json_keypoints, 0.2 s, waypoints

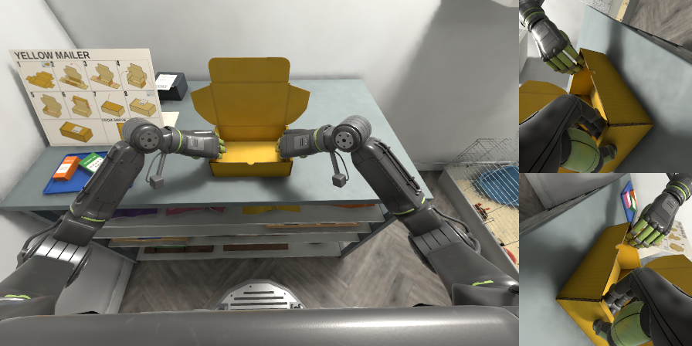R 512 -101 62, 55 0 -84, 0 100 0, 5, tips 15 35 124, 22 54 126, 4 55 125, -13 54 122, -28 51 109. L 514 138 61, 55 -1 -84, 2 100 0, 5, tips 15 -38 124, 21 -58 125, 4 -59 125, -12 -58 122, -27 -56 109. Base. Head -1 54. Camera 96 -1 535, 59 -1 -81, -2 -100 0
{"right": {"points": [446.5, -101.9, 162.3, 512.5, -113.9, 62.1, 512.4, -88.9, 62.1], "thumb": [15.2, 34.6, 123.9], "index": [21.6, 54.4, 125.5], "middle": [3.7, 54.7, 125.3], "ring": [-12.7, 54.1, 122.1], "little": [-27.6, 50.8, 109.1]}, "left": {"points": [448.9, 139.6, 161.9, 514.6, 150.8, 61.4, 514.2, 125.5, 61.4], "thumb": [15.2, -38.3, 123.7], "index": [20.5, -58.5, 125.0], "middle": [4.4, -58.7, 125.0], "ring": [-12.5, -58.3, 121.9], "little": [-27.1, -56.0, 109.4]}, "base": [0.0, 0.0, 0.000], "head": [-0.019, 0.937]}

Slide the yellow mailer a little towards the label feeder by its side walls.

{"right": {"points": [431.6, -107.2, 162.2, 497.5, -116.8, 61.9, 497.4, -96.8, 61.9], "thumb": [16.1, 48.6, 119.1], "index": [20.3, 46.7, 122.7], "middle": [4.1, 50.9, 124.2], "ring": [-12.1, 49.8, 121.1], "little": [-27.6, 51.6, 109.0]}, "left": {"points": [432.8, 134.1, 161.6, 498.6, 142.8, 61.1, 498.3, 122.8, 61.2], "thumb": [16.3, -49.4, 120.3], "index": [20.2, -52.5, 123.0], "middle": [3.9, -54.0, 122.8], "ring": [-12.6, -54.5, 120.4], "little": [-27.2, -56.0, 109.4]}, "base": [0.1, 0.0, 0.000]}
